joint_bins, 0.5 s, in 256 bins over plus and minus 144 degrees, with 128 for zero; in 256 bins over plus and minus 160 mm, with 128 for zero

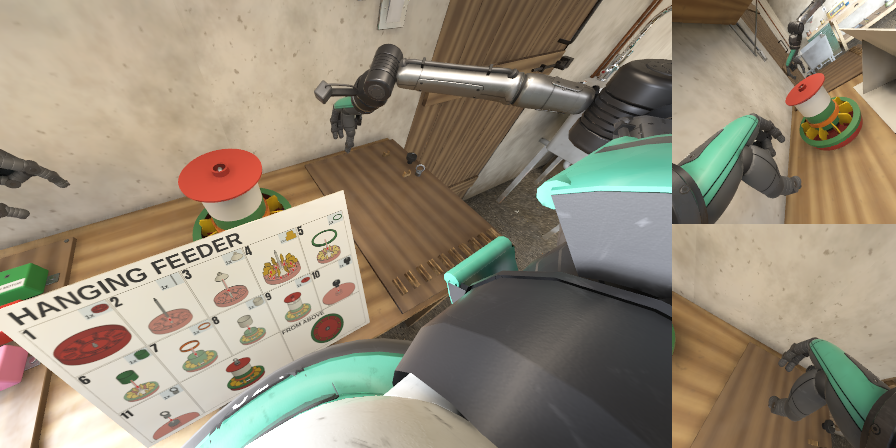R joints 95 76 -96 110 59 -59 54, 526 -339 177, 4 0 -100, 98 -17 4, 47, tips 15 16 124, 23 78 125, 7 78 126, -10 40 66, -21 39 59. L joints 79 55 -68 70 131 -74 -71, 554 233 238, 7 -32 -94, -17 93 -33, 39, tips 15 -10 125, 15 -84 126, 6 -44 75, -10 -40 66, -22 -39 60. Torso joints 319. Base. Head -31 50. Camera 89 -40 517, 50 -33 -80, -52 -85 3

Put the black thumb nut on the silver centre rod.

127 128 124 119 121 121 149 126 128 128 128 128 128 128 128 128 128 128 128 128 128 128 128 128 128 128 128 128 128 128 103 128 128 128 128 128 128 128 128 128 128 128 128 128 128 128 127 128 128 128 128 128
